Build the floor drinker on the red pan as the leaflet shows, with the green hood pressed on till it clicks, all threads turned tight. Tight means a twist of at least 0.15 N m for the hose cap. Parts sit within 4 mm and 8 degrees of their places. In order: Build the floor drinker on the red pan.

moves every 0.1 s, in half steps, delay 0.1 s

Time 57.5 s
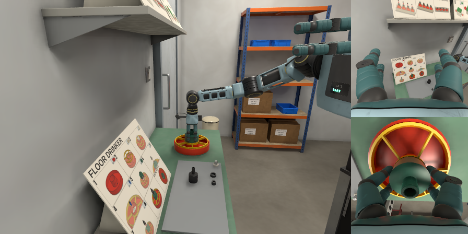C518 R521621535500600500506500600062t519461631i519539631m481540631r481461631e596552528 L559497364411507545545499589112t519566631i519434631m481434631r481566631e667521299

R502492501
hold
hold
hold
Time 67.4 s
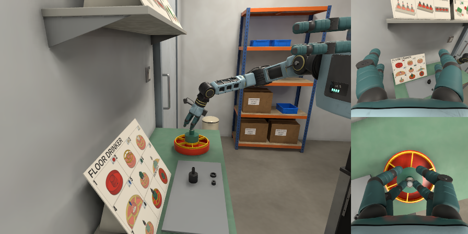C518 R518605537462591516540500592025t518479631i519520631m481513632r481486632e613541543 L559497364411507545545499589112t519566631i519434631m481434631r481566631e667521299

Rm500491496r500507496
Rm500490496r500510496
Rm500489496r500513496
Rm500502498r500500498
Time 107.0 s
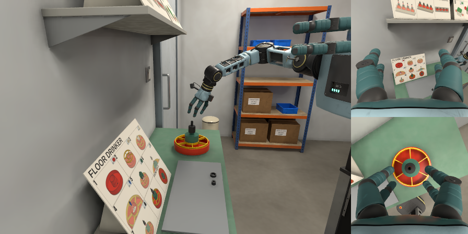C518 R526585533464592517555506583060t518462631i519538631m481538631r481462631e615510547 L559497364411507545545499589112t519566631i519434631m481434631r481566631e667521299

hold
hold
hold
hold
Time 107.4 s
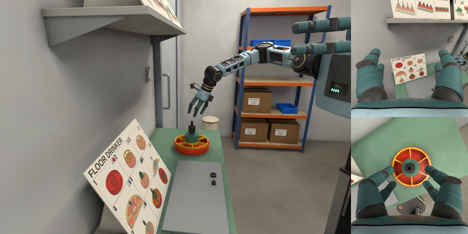C518 R526585533464592516555507583060t518462631i519538631m481538631r481462631e615510547 L559497364411507545545499589112t519566631i519434631m481434631r481566631e667521299

hold
hold
hold
hold
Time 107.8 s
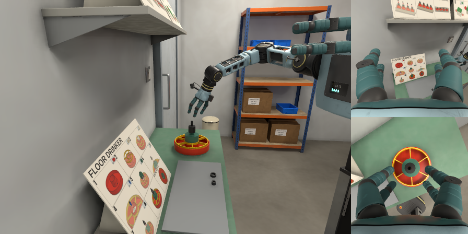C518 R526585533464592516555507583060t518462631i519538631m481538631r481462631e615510547 L559497364411507545545499589112t519566631i519434631m481434631r481566631e667521299

hold
hold
hold
hold
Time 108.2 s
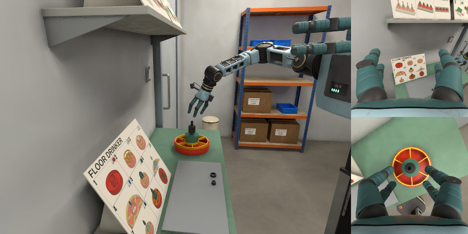C518 R526585533464592516555507583060t518462631i519538631m481538631r481462631e615510547 L559497364411507545545499589112t519566631i519434631m481434631r481566631e667521299

done
